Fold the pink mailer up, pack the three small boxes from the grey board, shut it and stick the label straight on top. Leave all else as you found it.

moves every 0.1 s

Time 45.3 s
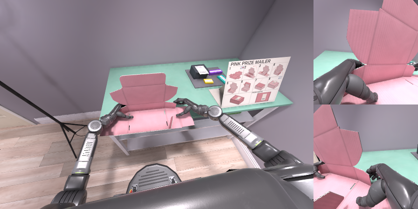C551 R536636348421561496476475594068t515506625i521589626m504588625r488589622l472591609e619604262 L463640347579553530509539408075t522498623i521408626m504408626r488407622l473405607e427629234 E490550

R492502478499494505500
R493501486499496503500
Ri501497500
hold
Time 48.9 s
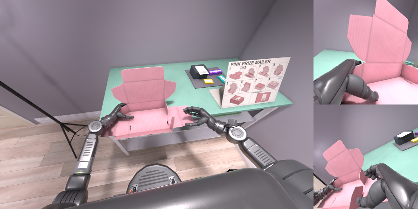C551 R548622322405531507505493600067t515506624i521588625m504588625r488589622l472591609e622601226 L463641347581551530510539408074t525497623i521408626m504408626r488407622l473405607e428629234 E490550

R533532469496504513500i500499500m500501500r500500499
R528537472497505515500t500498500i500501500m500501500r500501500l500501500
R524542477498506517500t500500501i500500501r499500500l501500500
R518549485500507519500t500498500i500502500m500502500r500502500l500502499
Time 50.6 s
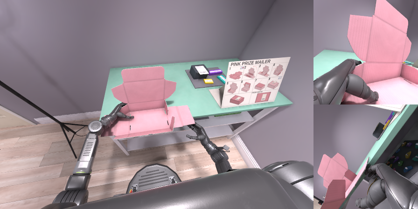C551 R557650321403485520521494598076t515501624i521592626m504592625r487593622l472594607e582626222 L464641347581550530509539409074t525497623i521408626m504408626r488407622l473405607e429629235 E490550

R506466501514491489500t500498500i500502500 L504512499502500501500
R498466501516492488500t500498500i500502500l500502499
R489468499518494487500e510496498 L504512499502501500500
R482470497518497487500i501501500 L504512499502501500500
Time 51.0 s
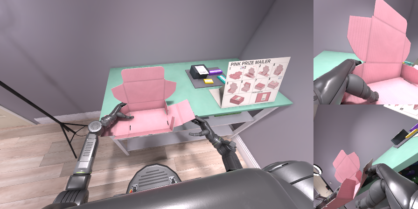C551 R555637319400500508508468594081t515499624i520596625m504595625r487595622l473593608e588625222 L464641347581550530509541409074t525497623i521408626m504408626r488407622l473405607e429629234 E490550

R476474495517499488500
R473478495516500489500
R471482494513501491500
R469486494511502492500e492499488
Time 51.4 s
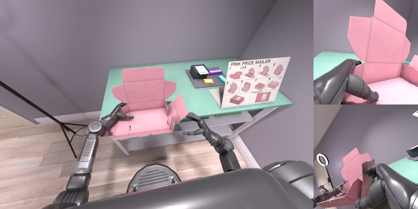C551 R544629317401513510502448585082t515499624i521596625m504595625r487595622l473593608e584625219 L464641347581550531509541409074t525497623i521408626m504408626r488407622l473405607e429629234 E490550

R467491494510502494500i500498500e496498490
R466495496509502495500e496498493
R467498497507503496500e489500493
R470500499505503496500
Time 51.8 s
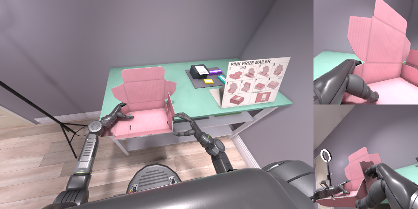C551 R530627315403518516501438578082t515499624i521596625m504595625r487595622l473593608e582624215 L464641347581550531509541409074t525497623i521408626m504408626r488407622l473405607e429629235 E490550

R477499505504503494500
R484496512503502490500i500498500
R488493518501501487500
R489492521499499486500
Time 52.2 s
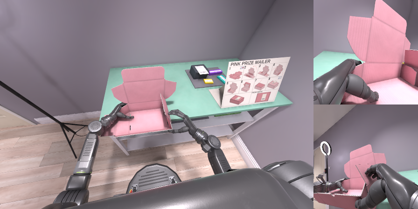C551 R524626320407531520494435576081t515498624i521594625m504595625r487595622l473593608e582625217 L464641347581550531509541409074t525497623i521408626m504408626r488407622l473405607e429629235 E490550

R490492520498499484500
R490494517497500482500
R491497511497501480500i500501500
R491498507498501480500m500500501
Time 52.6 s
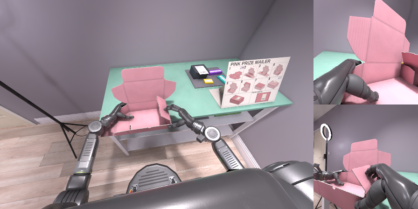C551 R521624325419555519478441578084t515495624i521594625m504595625r487595622l473593608e598621229 L464641347581550531509541409074t525497623i521408626m504408626r488407622l473405607e429629235 E490550

R491499504498500480500t500504501e521492523
R490499505498501478500t500505501i500501500e495506517
R490501505497502475500t500506501
R490502505497502474500t500507501
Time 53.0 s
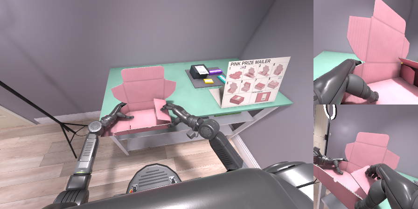C551 R518625325441578518462452579086t515495624i521595625m504596625r487595622l473593608e599622236 L464641347581550531509541409074t525497623i521408626m504408626r488407622l473405607e429629235 E490550

R491503504498501474500t500508501
R492503504498501475500t500508502
R493503504497501478500t500508502
R494504504496500481500t500508501
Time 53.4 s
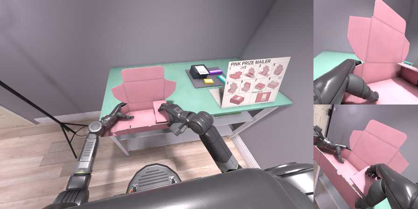C551 R516626326469594517449469580082t515498625i521595625m504595626r487595622l473593608e590627247 L464641347581550531509541409074t525497623i521408626m504408626r488407622l473405607e429629234 E490550

R495505503495500483500
R496506503494500484500t501503501i500498501r500497500l499500500
R496508503492501485500t501504501i500495501m500498500r500494500l499498501
R498511504490502486500t500503501r500495500
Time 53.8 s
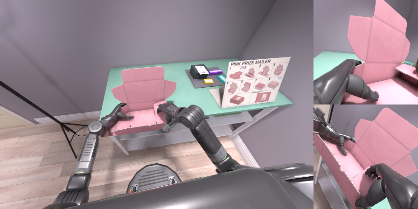C551 R515628326491599510445486582078t515500625i521592626m504594626r487593621l472591609e584627260 L464641347581550531509541409074t525497623i521408626m504408626r488407622l473405607e430629234 E490550

R499514503488502487500t500506501i500496500
R501516502486502488500t500508501i500497500m500499500
R502517502486502488500t500507500
R503517501487503488500t500505500
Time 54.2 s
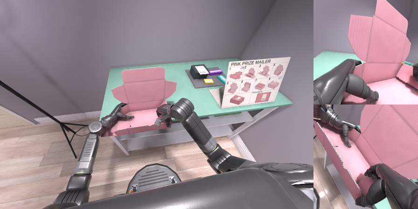C551 R515633326508600495446509584072t516504626i521588626m504593626r488591621l474593608e577627270 L464641347581549531509542410073t526496623i521408626m504408626r488407622l473405607e430629234 E490550

R503516501489503490500t500502500i500501500r500497500
R503511501t499499500i500502500
Rt499498500i500503500m500501500l498497501
Rt499498500
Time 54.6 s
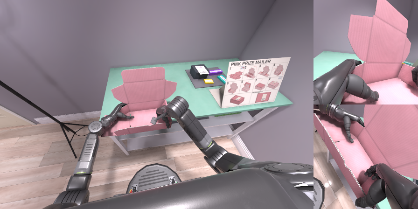C551 R516635325514598488448517584076t515501625i521591626m504594626r488589621l475593608e574626273 L464641347581549531509542410073t526497623i521408626m504408626r488407622l473405607e430629234 E490550

hold
R504504501498501499500t500499500
R508506500499495498500i500502500m500501500r500501500
R512507498500489497500t500498499i500504499m500502499r500505500l498500500
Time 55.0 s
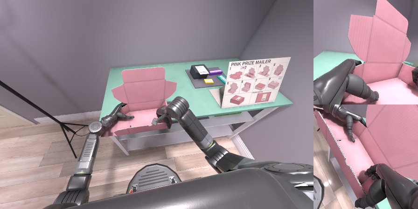C551 R517636325517598490443518580079t515499625i521592626m504594626r488590621l475594607e576626273 L464641347581549531509542410073t526497623i521408626m504408626r488407622l473405607e430629234 E490550

R515507498500484497500t500497499i500505499m500503499r500508500l498502499
R517506499499480498500t500499500i500502500m500499500r500504500
R516505501499479500500t500503500i500498500
R515504503498479502500t500510501i500494500m500496500r499496500l497496502
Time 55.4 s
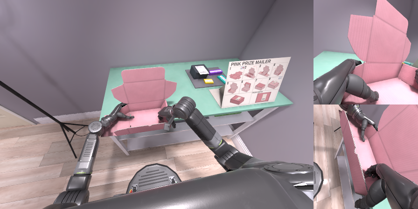C551 R522637324520598498422517561080t515499625i521594626m504594625r488596621l475597605e585623273 L464641347581549531509542410073t526497623i521408626m504408626r488407622l473405607e430629234 E490550

R513504504498481504500t500507501i500496500m500498500r499498501
R511504505497483505500t500506500i500497500m500497500l498494503
R510504504497484505500t500504500i500497500m500497500r500498501
R509504505497485505500r500499500l499493503
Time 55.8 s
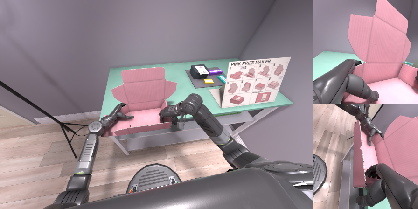C551 R524637325513599501408512537068t516507625i521589626m504591625r488596622l473595607e593620273 L464641347581549531509542410073t526497623i521408626m504408626r488407622l473405607e430629234 E490550

R508504505496486505500t500503500i500497500m500497500l499500500
R507503505495487504500t500503500i500497500m500497500l499499500e505496503
R506503505495488504500i500497500m500497500r500499500
R505503505495489505500t500503499i500497500m500496500l499498501
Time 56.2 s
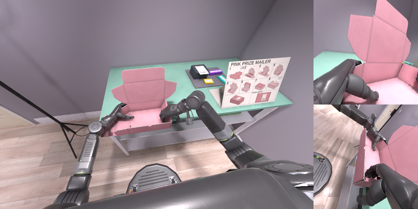C551 R526638327506600498402506518062t516510625i521585625m504588625r488595622l474592608e595618275 L464641347581549531509542410073t526497623i521408626m504408626r488407622l473405607e430629234 E490550

R506503506494489505500m500496500l499498501
R505503506494489504500t500503499i500497500m500495500r500499500
R504503505494490504500t500504500i500496500m500494500
R502503504495493503500t500505500i500495500m500493500r500499500
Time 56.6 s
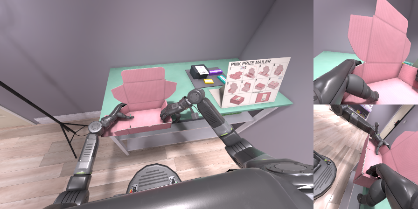C551 R526639328500600492400500502055t516515624i521582626m504585625r488594622l473591609e595616278 L464641347581549531509542409073t526497623i521408626m504408626r488407622l473405607e430629234 E490550

R502503503495494503500t500507500i500494500m500493500r500498500
R501503503494494503500t500507499i500493499m500493499
R501503502494494502500t500508499i500492499m500492499r500498500
R501503502494495502500t500508498i500491499m500492499r500498500
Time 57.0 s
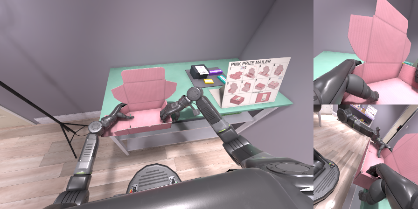C551 R526639328497599486400496494041t516523624i521578625m503580625r488592621l473590609e593616281 L464641347581549531509541409074t526497623i521408626m504408626r488407622l473405607e430629234 E490550

R502503502495495502500t500508499i500491500m501492500r500498500
R502503502496496502500t500508499i500490499m501492500r500498500
R502502501496497501500t500507499i500490499m501492500r500498500
R502502501496498501500t500507498i500488498m500491499r500497500l500499500
